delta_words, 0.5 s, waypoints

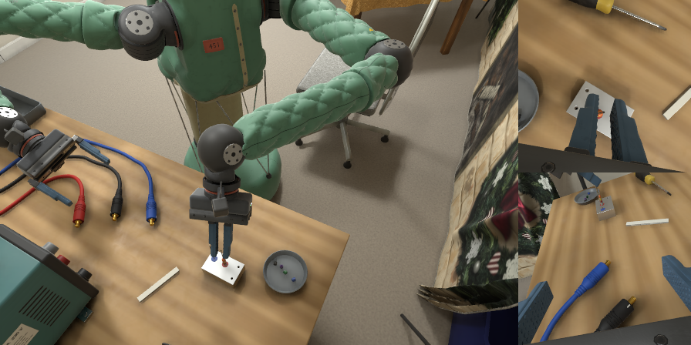R -408 574 436, 82 42 -40, -47 8 -88, 110. L -99 607 277, -8 83 -56, -99 0 15, 14. Camera 704, -3 79 61, 100 4 0

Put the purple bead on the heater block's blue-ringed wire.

R right 0 L right 39 up 26 away 1 ccw 11
